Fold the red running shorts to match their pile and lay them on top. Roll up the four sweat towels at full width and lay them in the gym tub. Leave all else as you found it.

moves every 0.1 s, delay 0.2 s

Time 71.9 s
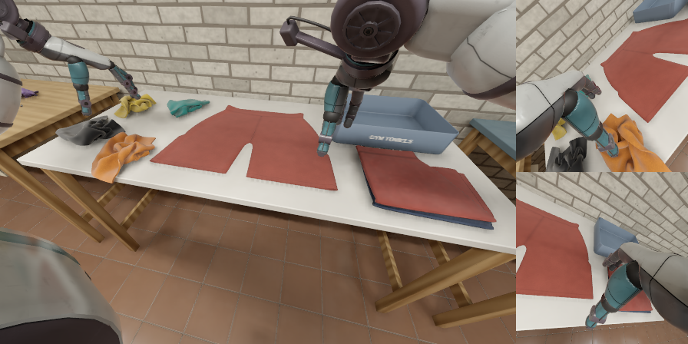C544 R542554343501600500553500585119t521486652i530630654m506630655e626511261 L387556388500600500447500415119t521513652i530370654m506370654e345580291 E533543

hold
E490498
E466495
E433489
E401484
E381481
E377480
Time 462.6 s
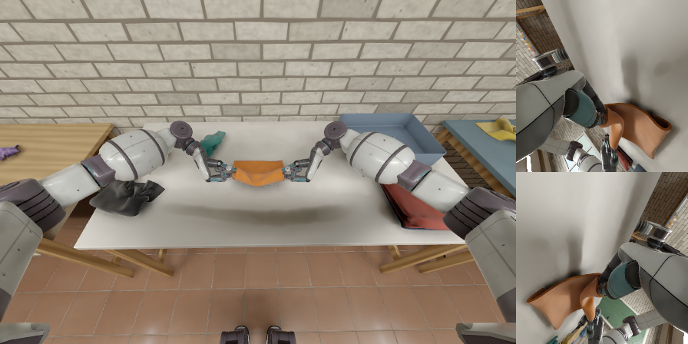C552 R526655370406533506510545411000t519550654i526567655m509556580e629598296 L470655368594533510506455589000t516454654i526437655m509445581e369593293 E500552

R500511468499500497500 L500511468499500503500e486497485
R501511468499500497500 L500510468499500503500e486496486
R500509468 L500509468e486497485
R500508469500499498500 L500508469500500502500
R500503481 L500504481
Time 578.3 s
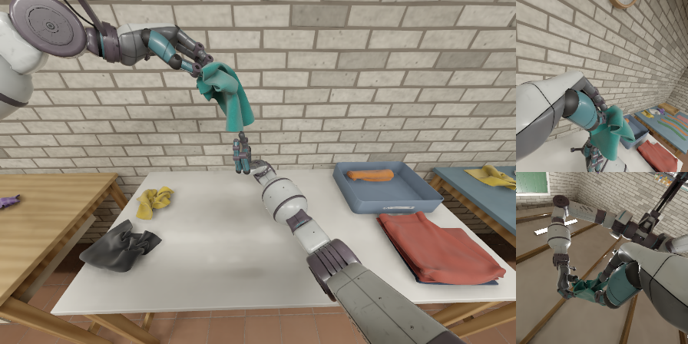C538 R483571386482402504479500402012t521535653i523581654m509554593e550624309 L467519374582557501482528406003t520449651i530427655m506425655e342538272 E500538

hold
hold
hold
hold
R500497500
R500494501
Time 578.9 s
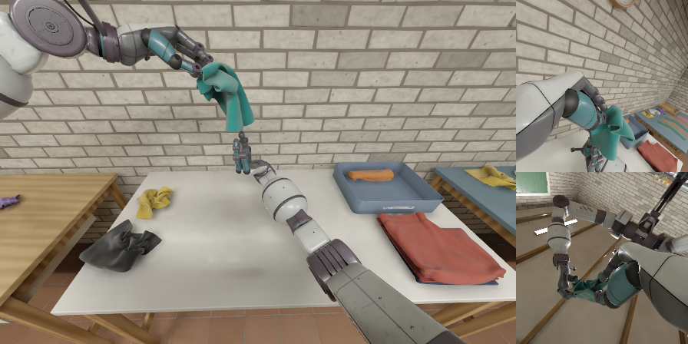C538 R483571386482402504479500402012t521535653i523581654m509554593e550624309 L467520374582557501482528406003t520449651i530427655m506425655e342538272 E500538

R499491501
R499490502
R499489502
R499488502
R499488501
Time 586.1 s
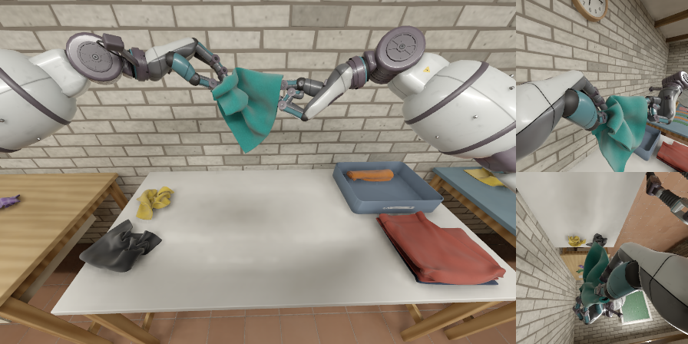C538 R509530377407487535473589462000t523547655i525569656m509555581e641564300 L472528384578561512469555422002t521449651i530427655m506425655e346547280 E500538

R503491499514501485500 L503504501503501500500
R503492500513501486500 L503503501503501500500
R503492500513500487500 L502503501504501500500
R503493500514499487500 L501503501504501500500
R503492500514499487500e500482501 L501504501503500500500e500502500
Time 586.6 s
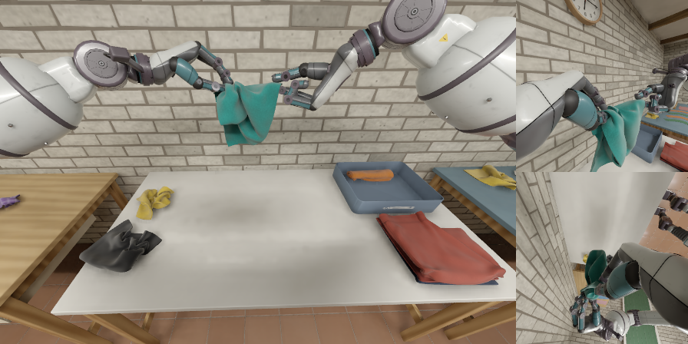C538 R511526376407502535498599488000t523547655i525569656m509555581e642553302 L474530384578561514467559427002t521449651i530427655m506425655e347550281 E500538

R503492500514499487500 L502503501503500499500e500501500
R503493499514499488500 L502503500504501499500
R502495499514498489500 L501504500504501500500
R502495500514498489500 L501503501503501500500
R501497500509499493500 L500502501502500499500
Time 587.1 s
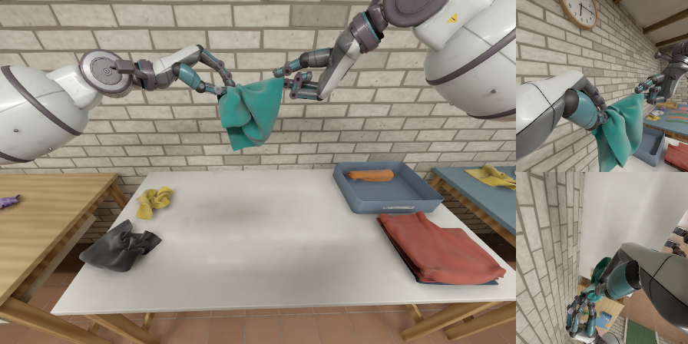C538 R513523376407514535520597516000t524548655i524569656m509555581e641544303 L475531385579559517466564431002t521449651i529427655m506425655e347552282 E500538

hold
hold
hold
hold
hold
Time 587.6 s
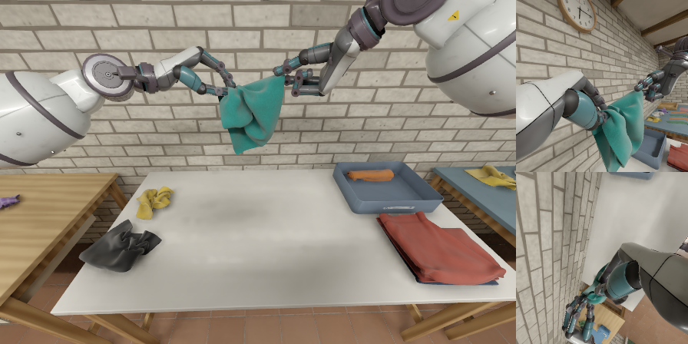C538 R513522376408518535528592526000t524548655i524569656m509555581e641542303 L475532385579558519467566433002t521448651i529427655m506425655e347554281 E500538

L499500501
hold
hold
hold
hold
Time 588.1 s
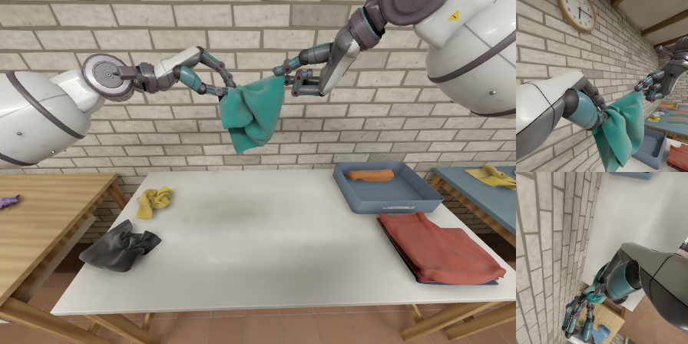C538 R513522376408518535528592526000t524548655i524569656m509555581e641542303 L475532385579558519467566433002t521448651i529427655m506425655e347554282 E500538

hold
hold
L502500500
L504500500500500501500t503479491i500519492m500511495
L504500500t501494497i500509496m500505497
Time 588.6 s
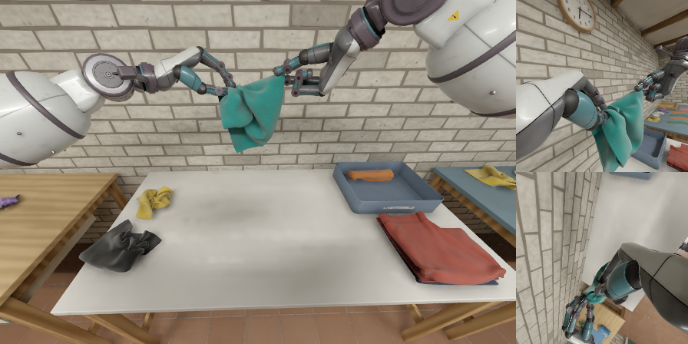C538 R513522376408518535528592526000t524548655i524569656m509555581e641542303 L476532385579558519467566433002t521448651i529427655m506425655e348554282 E500538

L503500500t500506501i500502499m500503499
L501499500t500512502i500496500m500498500
L497497499i500497501m500499500
L489495499t501510501i500494500m500495499
R500500500501500499500 L482493498t500503501i500499500m500499500
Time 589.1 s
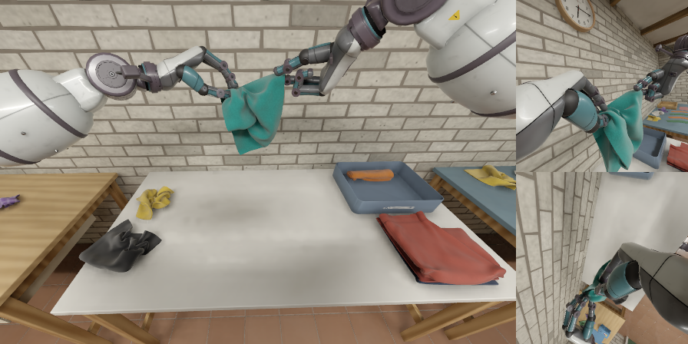C538 R513522376408518535528592526000t524548655i524569656m509555581e641542302 L477532385579559519466566433012t521458653i530425654m506425655e348553283 E500538

R501498501506498496500 L474488496502500500500t500503500i500497500m500496500
R501496502512497492500 L470485495504499500500t500500499m500499500e489500482
R500495502514496490500 L469487496505499500500t500504500i500495500m500495500e489500481
R500495502514495489500 L471494498506499500500t500501500i500499500m500499500
R500496503514495488500 L473506502507498499500t500503500i500497500m500497500
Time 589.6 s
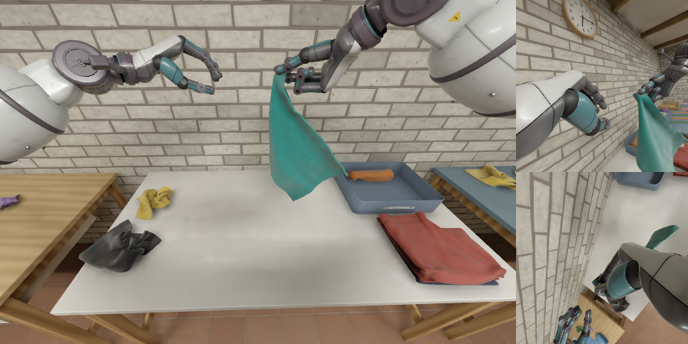C538 R514521377409522534535585540000t524548655i524569656m509555581e642541302 L463525383578558523467569436023t522464653i530420655m506420654e343554274 E500538

R500497504514495488500 L475517506508498498500t500501500i500499500m500499500
R499496503513494488500 L478524508510498498500t500505500i500495500m500495500e496525485
R499497503512494489500 L480529509510498498500t500501500i500499500m500499500
R499497502512494488500 L484529508510498498500t500503500i500497500m500497500
R500498502512493487500 L487531508511500499500t500501500i499500500m501500500
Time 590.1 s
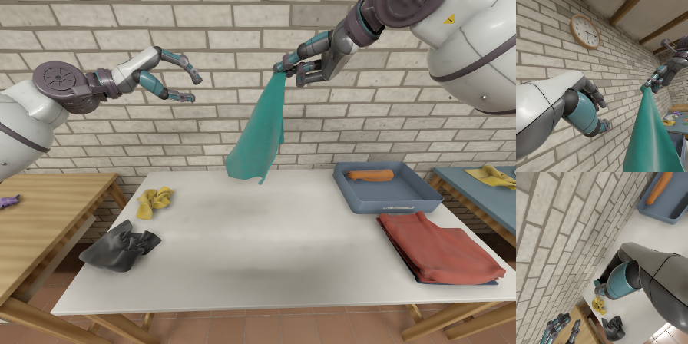C538 R513519378411532531545565562000t524548655i524569656m509555581e641539302 L451532385578553533470579446031t521468653i530416655m506416654e341562267 E500538

R500498503513491487500 L490528507511501500500t500504500i500496500m500496500
R500498504512491486500e502494498 L493525506511503501500t500501500i500500499m499500500
R500497504512490486500e500492499 L496521506511503501500t500503500i500497500m500497500
R499497504511489485500e499493500 L496520504510504501500t500501500i500499500m500499500
R499499504511488484500 L497521503510504502500t500504500i500496500m500496500
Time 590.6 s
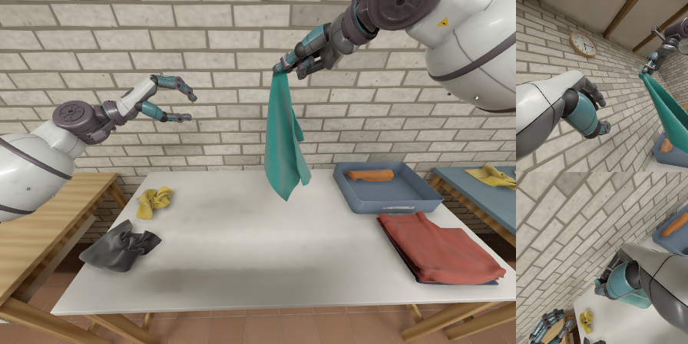C538 R513519380416547527546536581000t524548655i524569656m509555581e641536302 L445546389579545542469588464036t521471653i530414654m505414654e346584264 E500538

R498497503511487484500 L498517503510504503500t500507500i500493500m500494500
R498499503510486484500 L500514502506503502500t500509500i500490500m500491500
R498497504509486484500 Lt500511500i500489500m500489500
R499498502506490488500 Lt500511500i500489500m500489500
R500499500503495495500 Lt500512500i500489500m500489500
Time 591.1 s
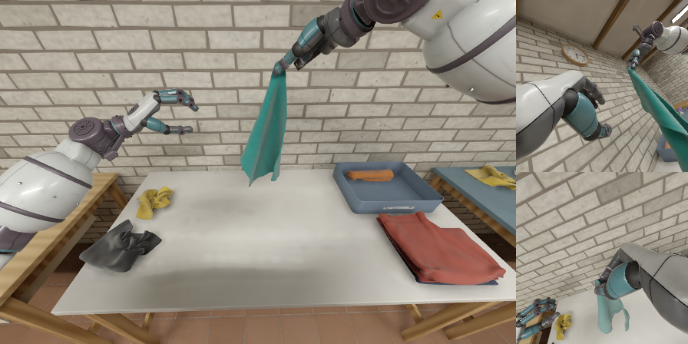C538 R513519381427566519531506595000t524548655i524569656m509555581e640533303 L443555390580541545465591480053t521479653i530405655m506405655e354600267 E500538

Lt500511500i500489500m500489500
Lt500511500i500489500m500489500
Lt501511500i500489500m500489500
Lt501512500i500490500m500489500
Lt500509500i500492500m500491500
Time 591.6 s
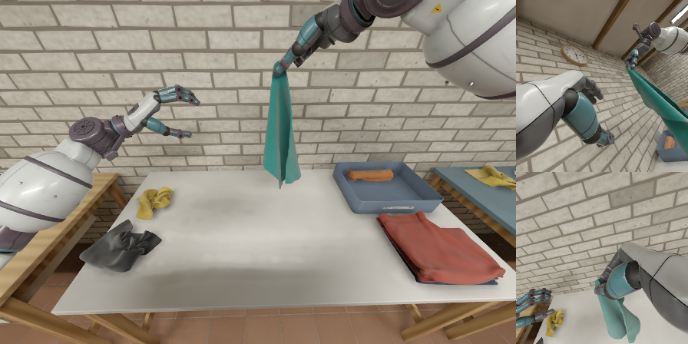C538 R513519382431570517524500597000t524548655i524569656m509555581e639532304 L444555390580541544464591480089t521496653i530387655m506387655e354600267 E500538

Lt500506500i499495500m500498500
Lt500504500i497496500m500523496
Lt500505499i494495499m501551477
Lt500505498i493495498m502560449
Lt500504499m503541446
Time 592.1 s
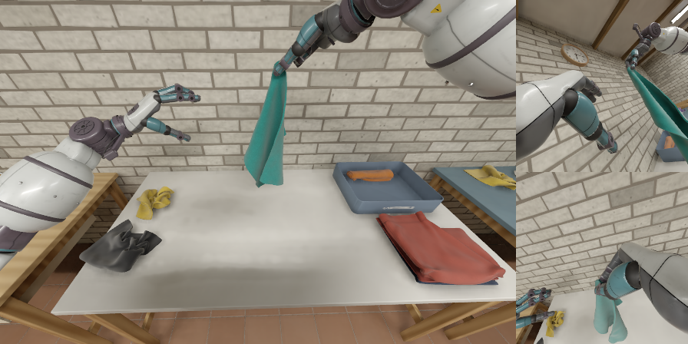C538 R513519382431570517524500597000t524548655i524569656m509555581e640532304 L444555390580541544464591480105t521509653i528375655m505393653e354600267 E500538

Lm502516464
hold
Lm500500496
hold
Lm500500499
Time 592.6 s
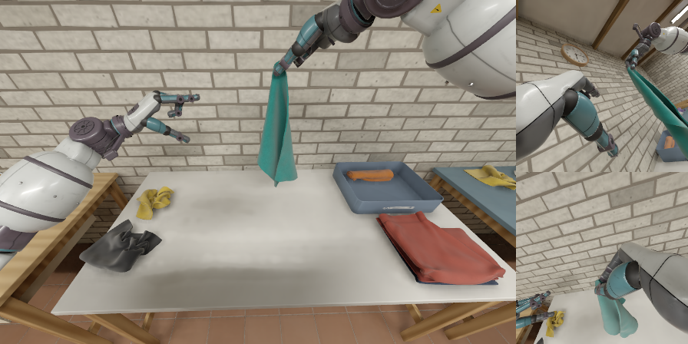C538 R513519382431570517524500597000t524548655i524569656m509555581e640532304 L444555390580541544464591480083t521514652i522375654m509446594e354600267 E500538

hold
hold
hold
hold
hold
